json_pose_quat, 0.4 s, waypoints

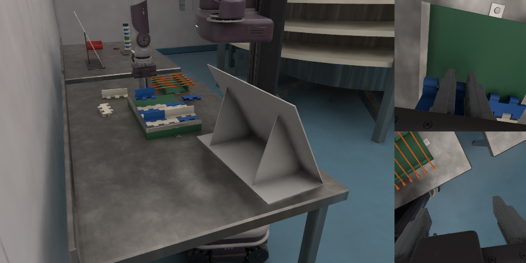R 185 -526 376, 0 0 -100, 0 -100 0, 94. L 369 46 84, -1 0 -100, -96 -29 0, 18. Base. Camera 254 1313 520, -7 -89 -44, -100 8 0
{"right": {"position": [0.185, -0.526, 0.376], "rotation": [0.001, -1.000, 0.000, 0.001], "gripper": 0.094}, "left": {"position": [0.369, 0.046, 0.084], "rotation": [0.001, 0.804, -0.594, -0.003], "gripper": 0.018}, "base": [0.000, 0.000, 0.000]}

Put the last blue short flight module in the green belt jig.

{"right": {"position": [0.185, -0.525, 0.376]}, "left": {"position": [0.374, 0.028, 0.065], "rotation": [0.002, 0.804, -0.595, 0.000], "gripper": 0.000}}
